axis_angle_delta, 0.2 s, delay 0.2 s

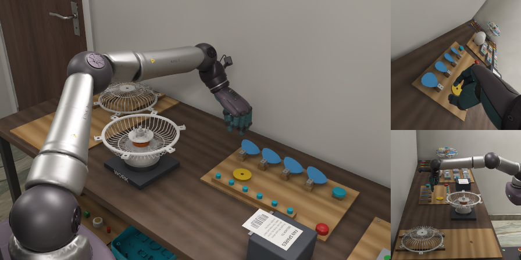R 697 26 115, 0 0 -100, 13 -99 0, 12, tips 15 27 124, 16 64 124, 6 44 73, -10 40 65, -22 39 59. Base. Camera -205 -542 751, 67 53 -52, 64 -77 3

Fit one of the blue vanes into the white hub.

position: 1.9 -1.8 -4.6; rotation: 0.00 -0.01 -1.00 5.9; gripper: 1.3; thumb: 0.0 0.0 0.1; index: 0.0 0.3 0.1; middle: 0.0 0.0 0.1; ring: 0.0 0.0 0.1; little: 0.1 0.0 0.0
base: 0.0 0.0 0.0
